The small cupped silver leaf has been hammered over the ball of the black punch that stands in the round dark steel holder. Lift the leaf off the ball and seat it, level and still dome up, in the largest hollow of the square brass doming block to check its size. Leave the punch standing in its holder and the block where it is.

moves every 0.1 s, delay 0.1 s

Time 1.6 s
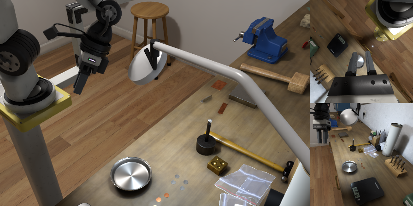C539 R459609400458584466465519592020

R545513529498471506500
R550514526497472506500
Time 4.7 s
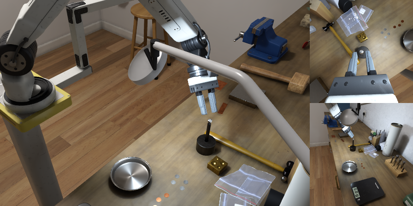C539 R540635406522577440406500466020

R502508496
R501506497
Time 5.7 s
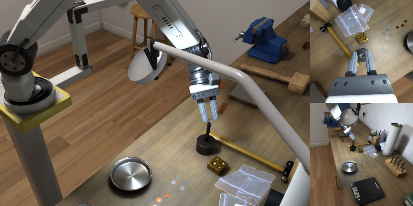C539 R541639404522577440406500466020

hold
R500500500500500500497
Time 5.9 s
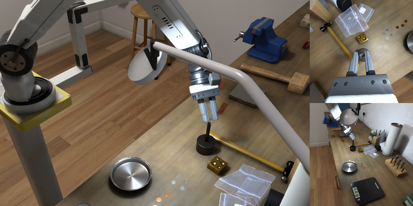C539 R541638404522577440406500466016

R500500500
R500500500500500500497
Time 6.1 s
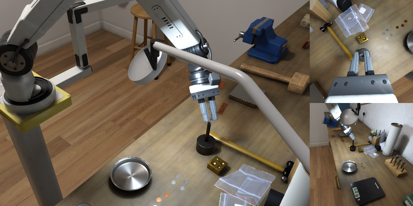C539 R541639404522577440406500466013

hold
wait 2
R500497500
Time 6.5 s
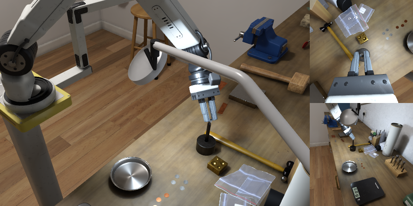C539 R541638404522577440406500466012

R500494500
R500491498500501500500
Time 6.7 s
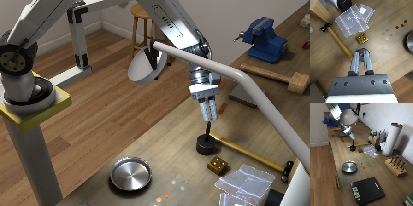C539 R541637405522577440406500466012

R501490496500503500500
R501493494500507500500
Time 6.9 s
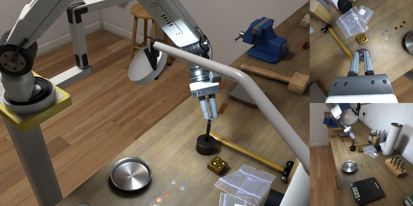C539 R541635404521577439405500468012

R501496492500512500500
R501500490500517500500
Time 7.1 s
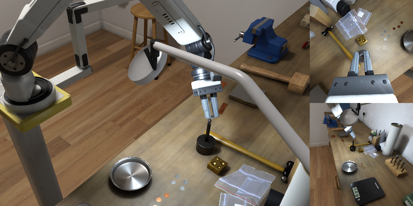C539 R541634402516577438403500475012

R502502488500521500500
R502504485500525500500
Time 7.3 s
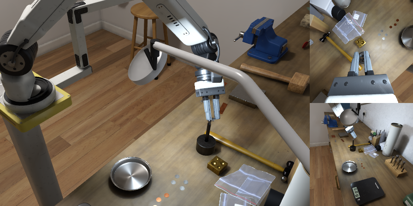C539 R542635400506577436401500490012

R502506484500528500500
R502508483500530500500
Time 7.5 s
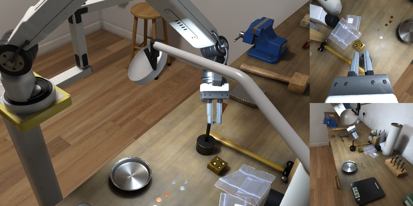C539 R542636396494577436400500510012

R502510484500530500500
R502512485500526500500
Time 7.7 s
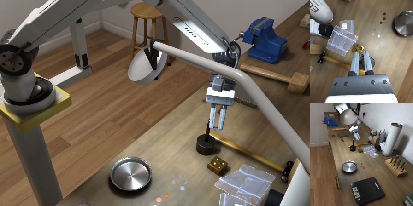C539 R543638393480577439405500532012

R502514487499522500500
R501517488499517500500
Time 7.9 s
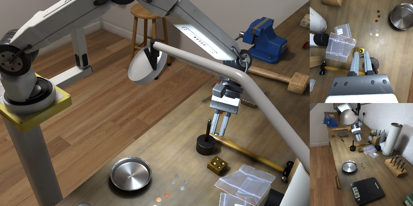C539 R543641390470577443412500547012

R501521490500512500500
R500527493
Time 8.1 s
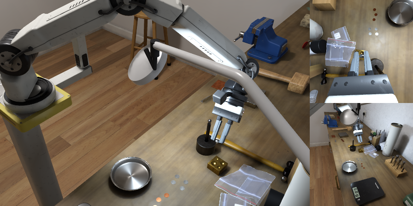C539 R543645388465577446416500555012

R500531496
R500528498500500500500
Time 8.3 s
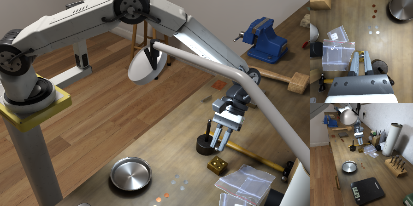C539 R543651387464577447417500556012

R500522499
R499515500
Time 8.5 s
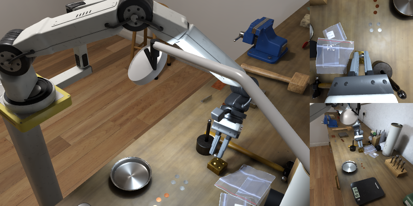C539 R543656387464577447417500556012

R500510501
hold
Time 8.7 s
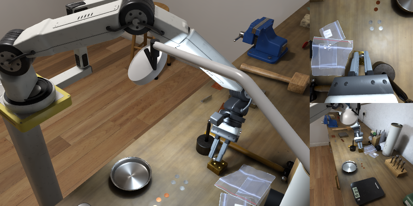C539 R543658387464577447417500556012

hold
hold
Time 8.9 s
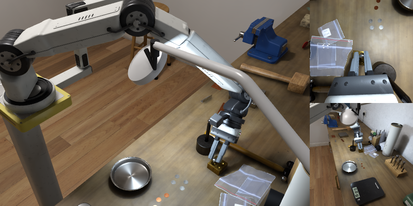C539 R543659387464577447417500556012

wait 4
R500501499
R500503499
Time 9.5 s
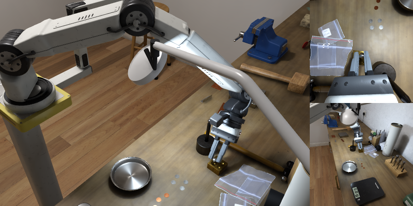C539 R543659387464577447417500556012

R500505500
R500506500
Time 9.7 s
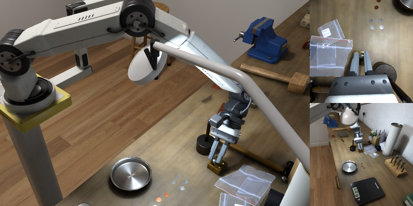C539 R543660387464577447417500556012

R500506500
R500504500
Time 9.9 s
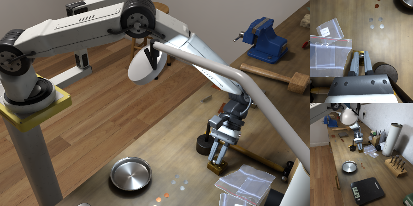C539 R543661387464577447417500556012

R500502500
hold
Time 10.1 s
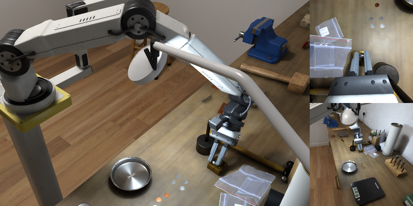C539 R543661387464577447417500556012

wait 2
R500500500500500500514
hold
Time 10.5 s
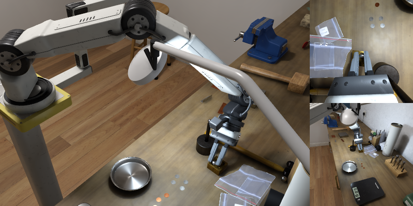C539 R543661387464577447417500556012

hold
hold
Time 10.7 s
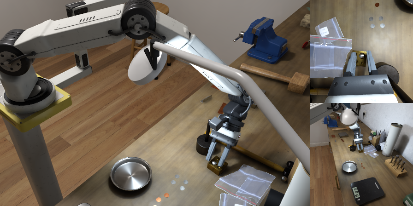C539 R543661387464577447417500556026

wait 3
R500497500
R500494500
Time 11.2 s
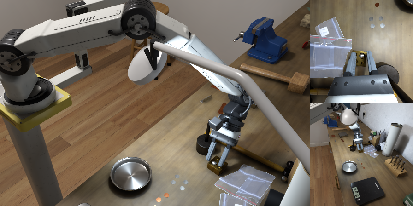C539 R543661387464577447417500556026

R501489500
R502484501
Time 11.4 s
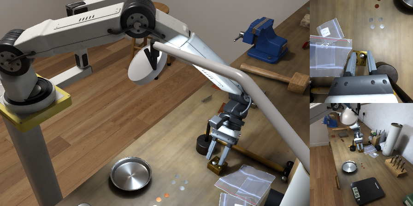C539 R543659387464577447417500556026

R505478502
R507473503
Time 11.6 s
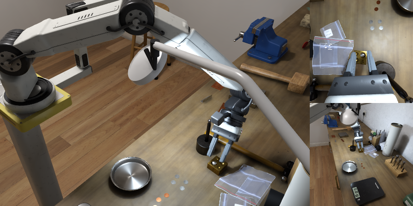C539 R544655387464577447417500556026

R510472504
R511473504
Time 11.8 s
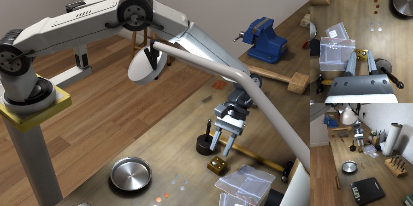C539 R546649388464577447417500556026

R511477504
R509482503
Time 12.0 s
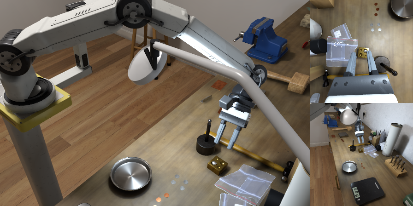C539 R548644389464577447417500556026

R506489502
R504493501
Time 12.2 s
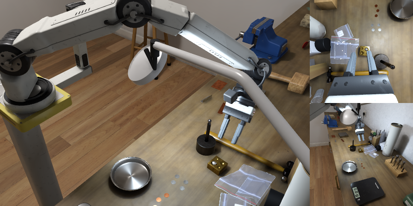C539 R550641389464577447417500556026

hold
hold
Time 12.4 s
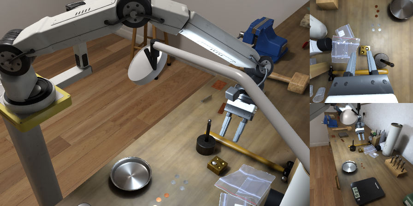C539 R550640389464577447417500556026

hold
hold
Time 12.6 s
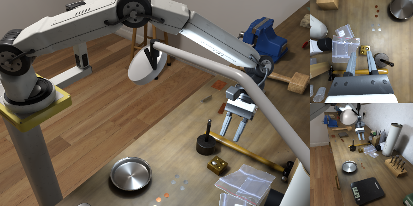C539 R550640389464577447417500556026

hold
hold
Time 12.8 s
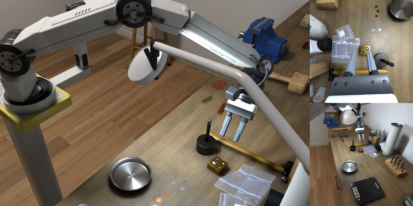C539 R550640389464577447417500556026

hold
hold
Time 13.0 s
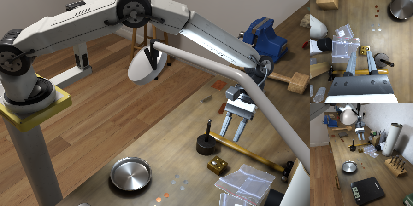C539 R550640389464577447417500556026

hold
hold
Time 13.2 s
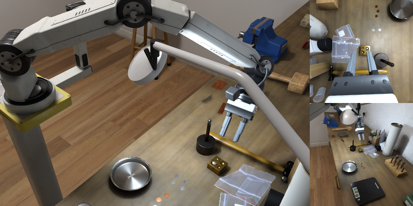C539 R550640389464577447417500556026

done
